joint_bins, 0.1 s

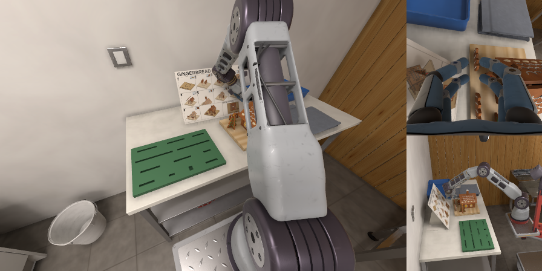R joints 17 47 80 129 -61 5, 883 -364 126, -14 -67 -73, -98 -3 21, 19, tips 19 -18 146, 18 17 147, -18 18 146, -18 -18 146. Torso joints 406. Base. Camera 290 159 531, 67 -27 -69, -38 -93 0

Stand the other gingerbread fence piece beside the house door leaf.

125 123 129 130 123 126 77 128 125 128 128 131 128 128 131 128 128 125 128 128 128 128 128
